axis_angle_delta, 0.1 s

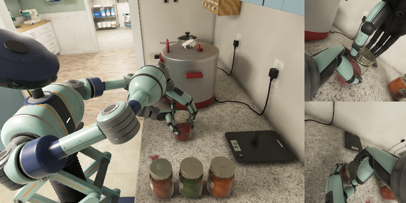R 579 77 1020, 1 1 -100, 89 -46 0, 61, tips 12 9 124, 23 83 126, 5 86 125, -13 81 121. L 584 59 953, 54 -73 -41, -80 -60 0, 62, tips 14 -9 124, 22 -85 125, 5 -87 125, -11 -90 121. Camera 502 -597 1513, -6 85 -53, 100 2 -8

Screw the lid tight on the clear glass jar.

right position: 0.0 -0.1 0.0; rotation: -0.03 0.01 -1.00 2.0; gripper: 4.7; thumb: 1.7 4.3 -1.1; index: -0.3 -2.1 -0.3; middle: -0.1 -1.5 -0.2; ring: 0.0 -0.7 -0.1
left position: 0.1 0.1 -0.2; rotation: 0.08 0.12 0.99 0.9; gripper: 4.7; thumb: 0.3 -4.0 -0.8; index: -0.2 2.3 -0.3; middle: -0.1 1.4 -0.3; ring: -0.1 0.7 0.0
